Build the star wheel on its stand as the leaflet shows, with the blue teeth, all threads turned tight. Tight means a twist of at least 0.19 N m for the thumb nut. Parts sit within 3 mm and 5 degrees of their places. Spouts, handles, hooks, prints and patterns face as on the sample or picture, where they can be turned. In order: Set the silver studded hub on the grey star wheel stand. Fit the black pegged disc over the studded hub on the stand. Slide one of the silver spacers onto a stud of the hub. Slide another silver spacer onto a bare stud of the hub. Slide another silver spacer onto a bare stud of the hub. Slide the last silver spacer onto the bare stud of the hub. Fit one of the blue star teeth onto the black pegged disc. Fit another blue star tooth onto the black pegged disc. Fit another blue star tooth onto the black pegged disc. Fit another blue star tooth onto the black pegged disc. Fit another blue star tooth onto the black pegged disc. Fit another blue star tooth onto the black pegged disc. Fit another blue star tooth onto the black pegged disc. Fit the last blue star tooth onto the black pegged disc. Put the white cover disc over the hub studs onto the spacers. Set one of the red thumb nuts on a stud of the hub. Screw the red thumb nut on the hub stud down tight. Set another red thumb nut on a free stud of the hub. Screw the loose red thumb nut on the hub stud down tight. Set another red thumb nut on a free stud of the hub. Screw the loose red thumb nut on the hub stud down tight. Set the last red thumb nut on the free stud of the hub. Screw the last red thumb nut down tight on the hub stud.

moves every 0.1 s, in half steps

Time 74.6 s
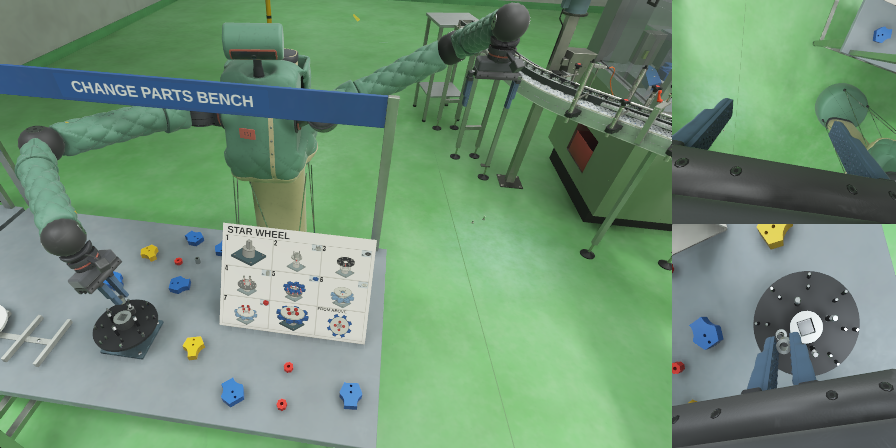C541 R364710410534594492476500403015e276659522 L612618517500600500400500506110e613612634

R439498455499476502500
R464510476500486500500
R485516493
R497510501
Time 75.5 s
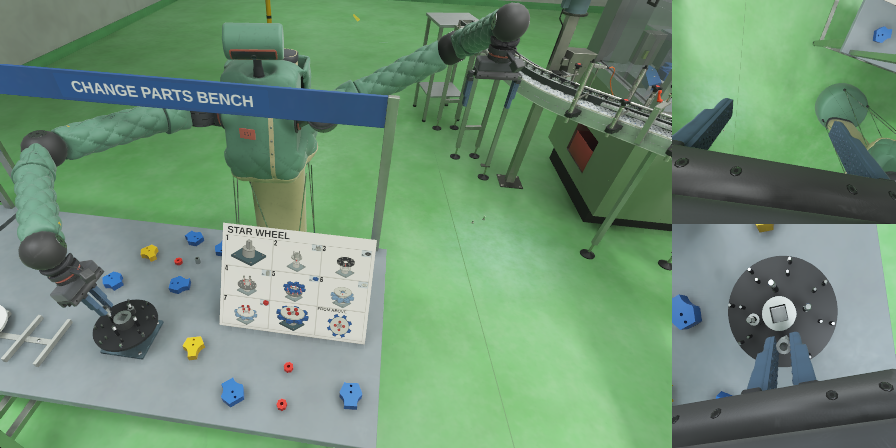C541 R358713405533594495485500401015e279662519 L612618517500600500400500506110e613612634

R498500506
R499504504
R499508504
R499510502
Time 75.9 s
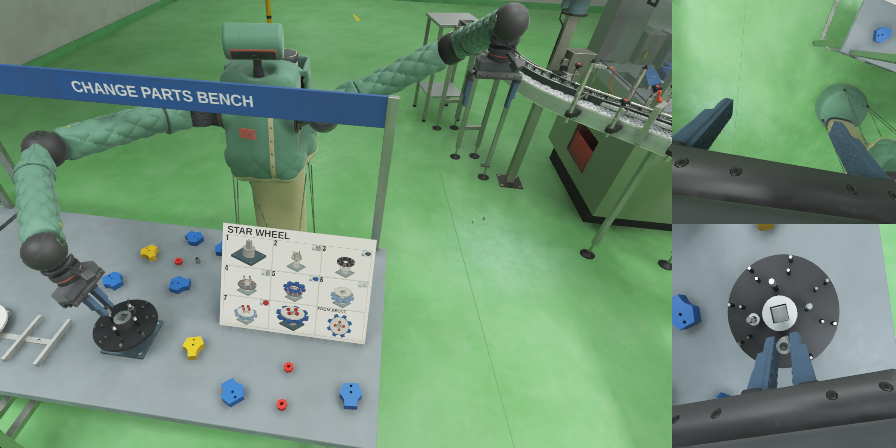C541 R358715405533594495485500401015e278662519 L612618517500600500400500506110e613612634

R497508501
R497508501
R499508504
R499510504
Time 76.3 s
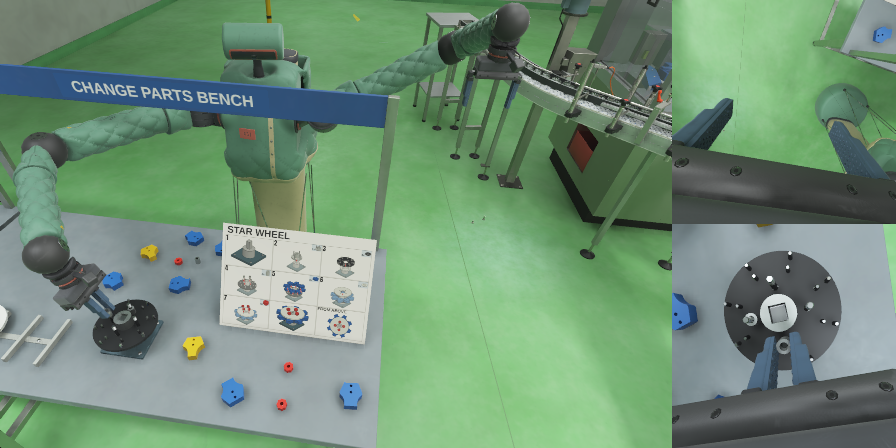C541 R358717405533594495485500401015e278664519 L612618517500600500400500506110e613612634

R499510504
R497510501
R497510501
R499510502
